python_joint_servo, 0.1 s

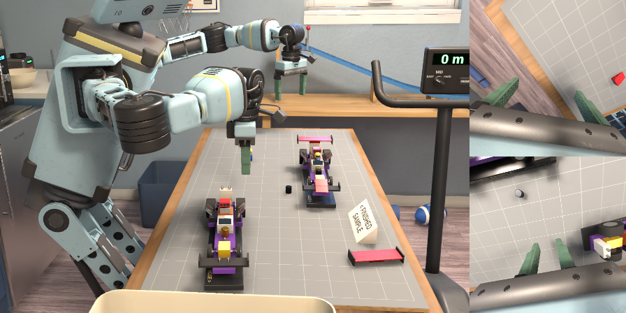R joints 114 70 -84 123 93 -95 58, 405 -329 97, 1 0 -100, -9 -100 0, 32. L joints 125 35 -96 72 -82 94 -17, 604 260 143, 0 0 -100, -80 -59 0, 110. Torso joints 436. Base. Camera 334 -1452 528, 4 94 -34, 100 -4 -1
right.servo_j([1.991, 1.224, -1.473, 2.144, 1.629, -1.659, 1.017])
right.gripper.move(0.032)
left.servo_j([2.178, 0.610, -1.668, 1.249, -1.423, 1.637, -0.298])
left.gripper.move(0.110)
torso.move(0.436)
base.move(0.000, 0.000, 0.000)

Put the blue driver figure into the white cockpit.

right.servo_j([1.973, 1.051, -1.462, 2.151, 1.621, -1.659, 1.214])
